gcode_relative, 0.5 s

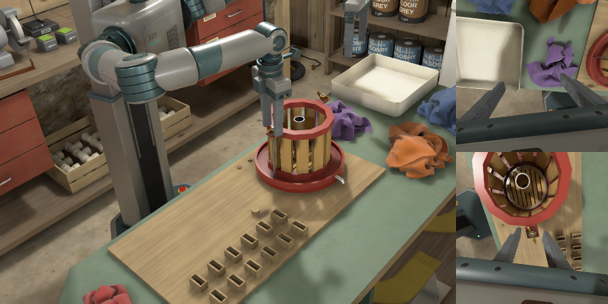R 606 -165 218, 0 0 -100, 84 -55 0, 50. L 666 340 257, 0 0 -100, 0 -100 0, 128. Base. Camera 1143 -1193 967, -46 68 -58, 86 51 -9

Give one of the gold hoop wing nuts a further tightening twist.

T1 G91 G1 X14.9 Y57.9 Z34.2 A0.0 B0.0 C20.6 S50.2
T2 G91 G1 X0.1 Y-0.3 Z0.0
